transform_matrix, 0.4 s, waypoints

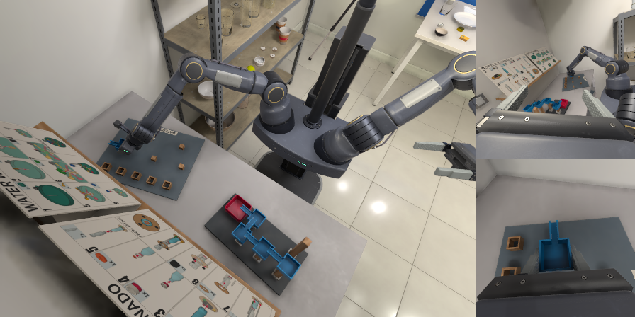R 557 -652 57, 20 -64 -74, -96 -29 -1, 52. L 233 348 475, 44 -89 -7, -84 -39 -39, 110. Base. Camera 813 100 1021, -45 -26 -86, -56 83 4
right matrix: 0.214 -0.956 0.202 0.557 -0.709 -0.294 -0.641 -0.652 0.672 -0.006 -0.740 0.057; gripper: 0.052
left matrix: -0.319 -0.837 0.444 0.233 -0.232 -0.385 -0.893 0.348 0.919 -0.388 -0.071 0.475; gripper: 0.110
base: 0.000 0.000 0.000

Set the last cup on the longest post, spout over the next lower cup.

right matrix: 0.341 -0.888 0.309 0.556 -0.656 -0.460 -0.599 -0.519 0.674 0.002 -0.739 0.134; gripper: 0.042
left matrix: -0.320 -0.837 0.444 0.233 -0.231 -0.386 -0.893 0.349 0.919 -0.389 -0.070 0.474
